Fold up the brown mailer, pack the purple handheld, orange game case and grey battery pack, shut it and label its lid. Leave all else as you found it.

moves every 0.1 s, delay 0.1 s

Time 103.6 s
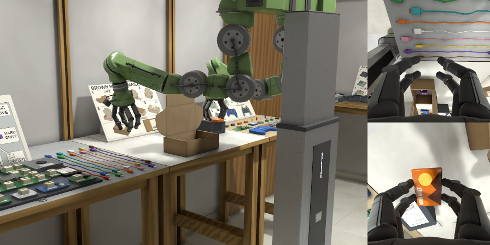C510 R539597810499600501409500458052t518464646i518532646m482534646r482465646e588555757 L445585693515598515427500568034t518525646i518475647m482475647r482525646e509540666

R513501449499473499500
R502501448499476499500
R487500451499485499500
R475501455
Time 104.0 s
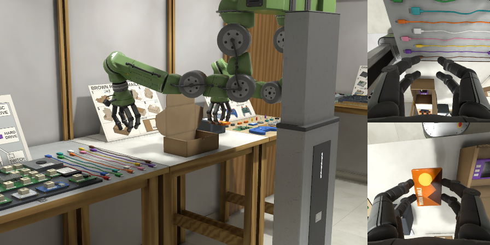C510 R542597789499600501431500428052t518464646i518532646m482534646r482465646e599556742 L445585693515598515427500568034t518525646i518475647m482475647r482525646e509540667

R467501458e489500497
R464501460e484499499
R464500461
R464500461
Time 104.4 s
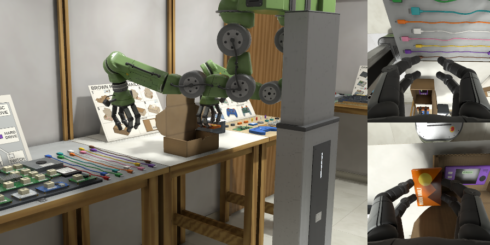C510 R528598772501600501432501427052t518464646i518532646m482534646r482465646e595556739 L444585693515598515427500568034t518525646i518475647m482475647r482525646e509540667

R464500461
R465500462
R471499468
R479499477
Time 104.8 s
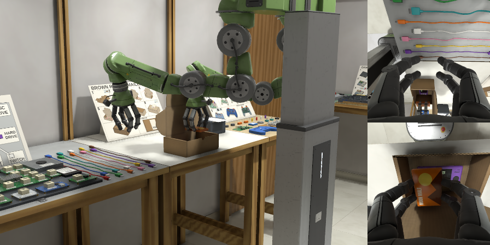C510 R512598756501600501432501427052t518464646i518532646m482534646r482465646e585557738 L444585693515598515427500568034t518525646i518475647m482475647r482525646e509540667

R490500488
R498499496
hold
hold
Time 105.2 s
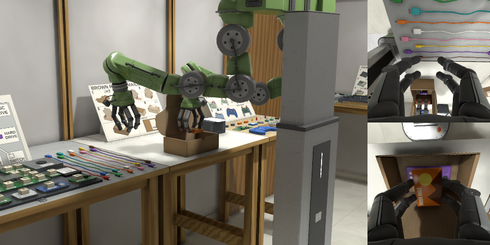C510 R508598751500600500432500427052t518464646i518532646m482534646r482465646e581557737 L444585693515598515427500568034t518525646i518475647m482475647r482525646e509540667

hold
hold
R501500501
hold
hold
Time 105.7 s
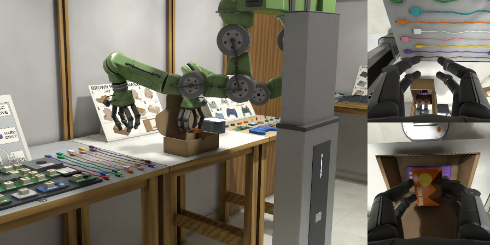C510 R508598752500600500432500427052t518464646i518532646m482534646r482465646e581557737 L444585693515598515427500568034t518525646i518475647m482475647r482525646e509540667

hold
R503512499
R504525499
R503532499
R501531500500499501500
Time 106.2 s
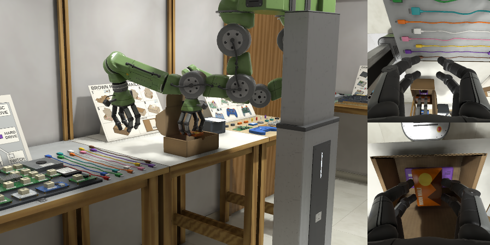C510 R509603751500600500432500427052t518464646i518532646m482534646r482465646e582560737 L444585693515598515427500568034t518525646i518475647m482475647r482525646e509540667

R501525500
R502516500
R502507500
hold
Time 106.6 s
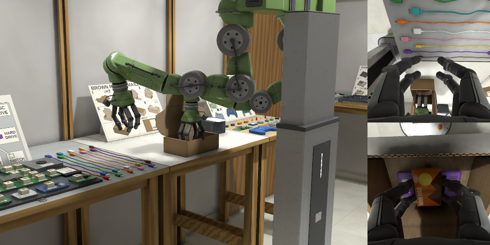C510 R509614751500600500432500426052t518464646i518532646m482534646r482465646e583566737 L444585693515598515427500568034t518525646i518475647m482475647r482525646e509540667

hold
Rt500512497i500481495m500481496r500521495
Rt500504499i500493499m500494499r500507499
Rt500499500i500501500m500501500r500499500
Rt500499500i500501500m500501500r500499500
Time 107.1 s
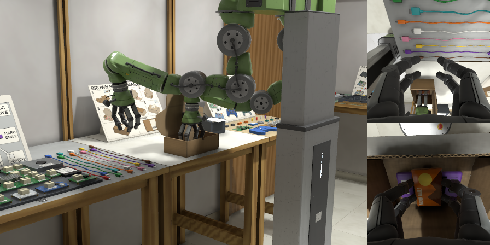C510 R509615751500600500432500426054t518463646i518533646m482534646r482465646e583566737 L444585693515598515427500568034t518525646i518475647m482475647r482525646e509540667

Rt500499500i500501500m500501500r500499500
Rt500498500i500502500m500502500r500498500
Rt500495500i500507500m500507500r500494500
Rt500492500i500510500m500509500r500492500
Rt500495500
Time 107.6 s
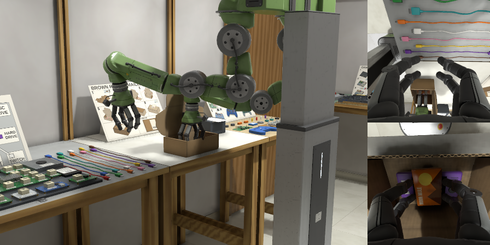C510 R509615751500600500432500426061t518460646i518537646m482538646r482461646e583566737 L444585693515598515427500568034t518525646i518475647m482475647r482525646e509540667

hold
R501498500r500499500
R501492500
R501483500
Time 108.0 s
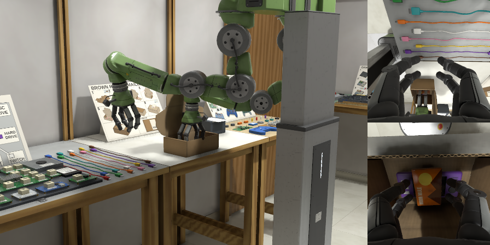C510 R509615751500600500432500426074t518455646i518544646m482545646r482455646e583566737 L444585693515598515427500568034t518525646i518475647m482475647r482525646e509540667

R501470500
R501461500
R501462500
R502472500
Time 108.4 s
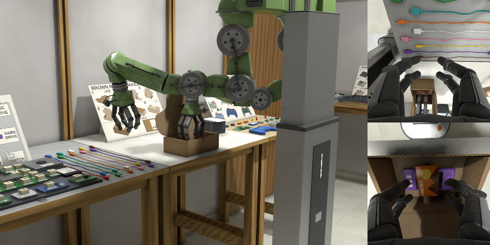C510 R508603751499600500432500426074t518455646i518545646m482545646r482455646e582561737 L444585693515598515427500568034t518525646i518475647m482475647r482525646e509540667

R501484500e497486501
hold
hold
hold
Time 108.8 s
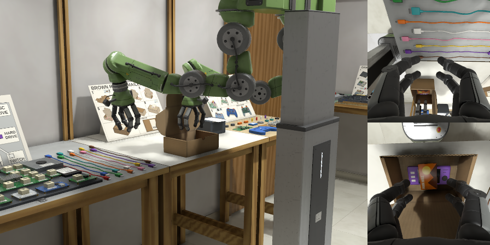C510 R508596751500600500433500426074t518455646i518545646m482545646r482455646e581556737 L444585693515598515427500568034t518525646i518475647m482475647r482525646e509540667

R510499509t500501500i500499500m500499500r500501500
R520500519t500505500i500493500m500493500r500507500
R529500528t500502500i500498500m500498500r500502500
R535501535
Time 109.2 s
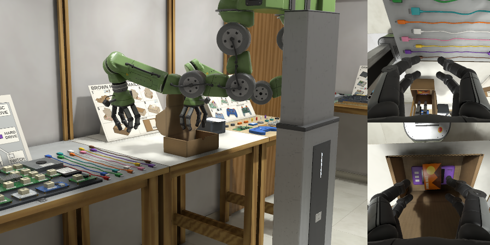C510 R512596755499600500432500426070t518456646i518543646m482543646r482457646e584556738 L444585693515598515427500568034t518525646i518475647m482475647r482525646e509540667

R538501539500499499500
R538501539
R538501539500499499500
R538501540
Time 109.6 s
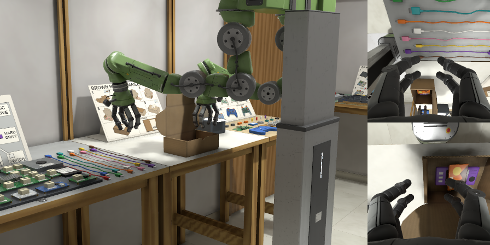C510 R527596770499600499433499426069t518457646i518542646m482542646r482458646e594556739 L445585693515598515427500568034t518525646i518475647m482475647r482525646e509540667

R536501541
R531501543501499499500
R517501548
R502500552501499500500
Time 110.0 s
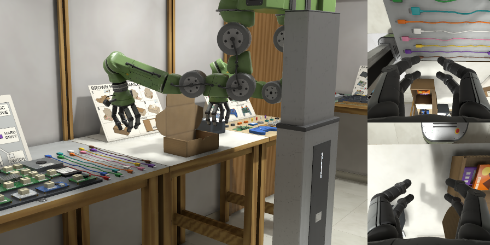C510 R542597788500600499434499425069t518457646i518542646m482543646r482458646e599556741 L445585693515598515427500568034t518525646i518475647m482475647r482525646e509540667

R488500551
R478500549501499500500
R474499548
R474498547501499500500
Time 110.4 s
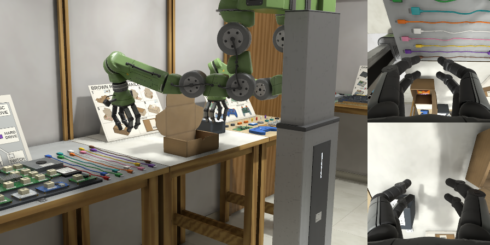C510 R539597809500600499435499424069t518457646i518542646m482543646r482458646e589553755 L444585693514598515427500568034t518525646i518475647m482475647r482525646e509540667

R475498547e471482538 Le499501500
R476498545
R480498537
R485498527
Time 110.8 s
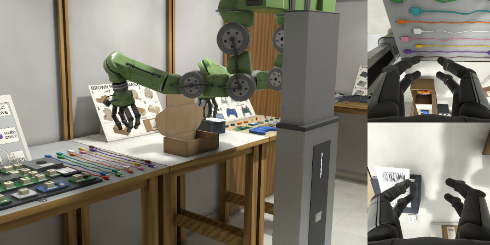C510 R528597829501600498436499424069t518457646i518542646m482543646r482458646e577546772 L444585693514598515427500568034t518525646i518475647m482475647r482525646e509540667

R492498514
R497498504
hold
hold
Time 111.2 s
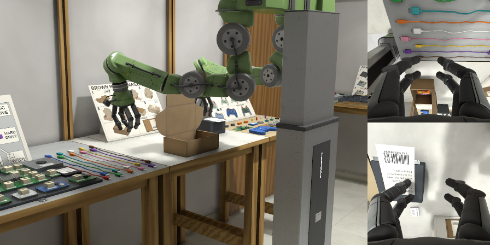C510 R524597836501600499436499424069t518457646i518542646m482543646r482458646e573543778 L444585693515598515427500568034t518525646i518475647m482475647r482525646e509540666

hold
hold
hold
R500500499
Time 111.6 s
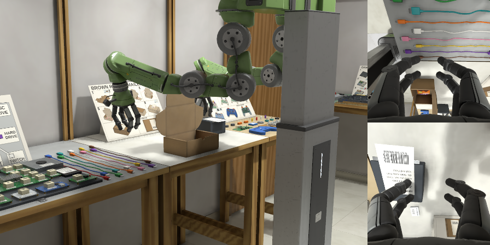C510 R524597836500600499436500424069t518457646i518542646m482543646r482458646e573543777 L445585693515598515427500568034t518525646i518475647m482475647r482525646e509540666

R501500499
R501500499500499500500
hold
hold
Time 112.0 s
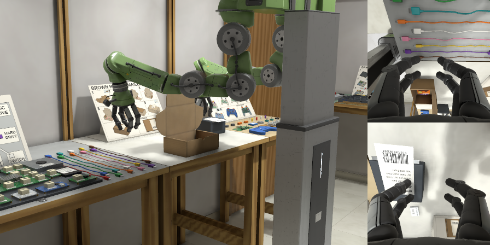C510 R524597836500600499436500423069t518457646i518542646m482543646r482458646e573543777 L445585693515598515427500568034t518525646i518475647m482475647r482525646e509540666

R501499500 B503499500
B511495500
B522490500
B533486500
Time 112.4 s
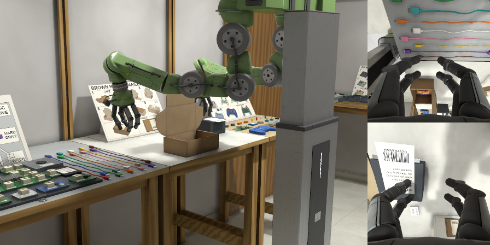C510 R523597837500600500436500423069t518457646i518542646m482543646r482458646e572543779 L444585694514598515427500568034t518525646i518475647m482475647r482525646e508540668

B541483500
B546480500
B547480500
B544481500
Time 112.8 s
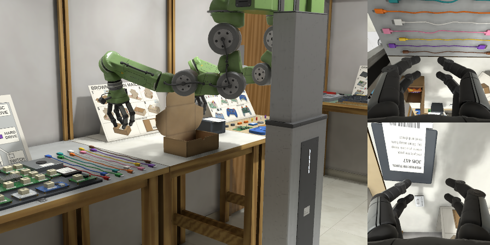C510 R515598854500600499436500423069t518457646i518542646m482543646r482458646e564543796 L436585711515598515427500568034t518525646i518475647m482475647r482525646e501540684

B537484500
B528488500
B516493500
hold
